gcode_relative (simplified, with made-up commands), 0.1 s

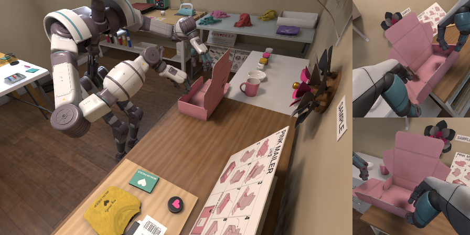R 637 -28 119, 2 35 -94, 100 -4 1, 28, tips 22 34 153, 30 82 154, 6 82 154. L 641 213 136, 8 -2 -100, -92 38 -8, 80, tips 21 -7 153, 29 -108 155, 6 -108 154. Base. Camera 1052 -806 698, -38 64 -67, 88 47 -6

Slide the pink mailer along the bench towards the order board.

T1 G91 G1 X0.3 Y0.4 Z-3.9 A0.0 B0.0 C0.0 S27.4
T2 G91 G1 X0.0 Y0.0 Z0.0 A0.0 B0.0 C0.0 S80.6
